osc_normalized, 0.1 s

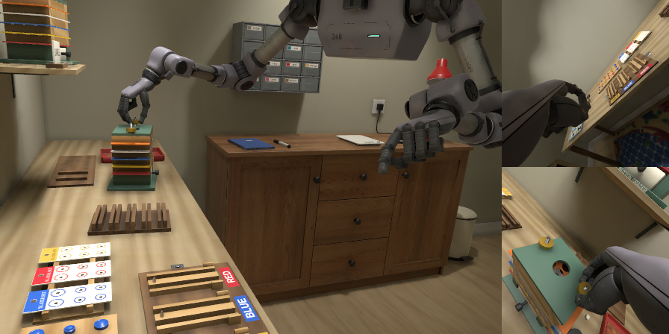R 498 -529 194, -1 1 -100, 98 -22 -1, 20, tips 15 29 124, 22 63 124, 5 65 125, -12 43 56, -28 40 51. L 471 388 220, 43 30 -85, -90 25 -36, 0, tips 32 -78 94, 26 -110 121, 5 -40 64, -11 -38 59, -27 -36 54. Base. Camera 1123 659 396, -68 -69 -26, -72 69 5

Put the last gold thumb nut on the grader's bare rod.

[0.002, -0.003, 0.000, -0.004, 0.003, -0.315, 0.89, 0.000, 0.000, 0.000, 0.000, 0.000, 0.000, 0.000, 0.000, 0.000, 0.000, 0.000, 0.000, 0.000, 0.000, 0.000, 0.000, 0.000, 0.000, 0.000, 0.000, 0.000, 1.00, 0.000, 0.000, 0.000, 0.000, 0.000, 0.000, 0.000, 0.000, 0.000, 0.000, 0.000, 0.000, 0.000, 0.000, 0.000, 0.000, 0.000, 0.000]
